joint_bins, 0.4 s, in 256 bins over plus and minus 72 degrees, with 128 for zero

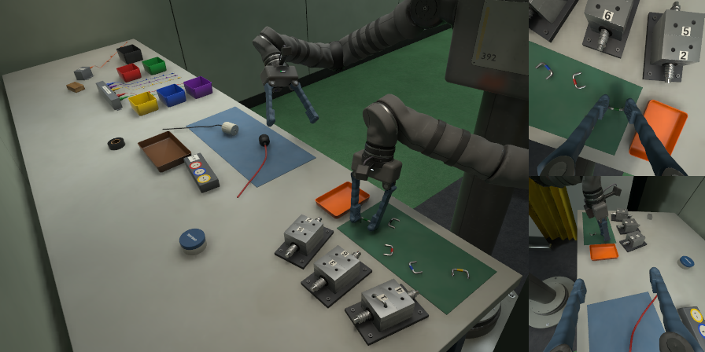R joints 6 58 15 105 134 -100 142, 487 -376 161, 37 70 -61, 93 -26 27, 124. L joints 56 -1 -61 82 83 -131 -64, 562 -76 24, 26 2 -97, 9 -100 0, 31. Camera 1127 309 667, -48 -64 -59, -74 66 -11

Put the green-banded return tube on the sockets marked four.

128 128 128 128 128 128 128 255 133 132 132 132 139 121 127 0
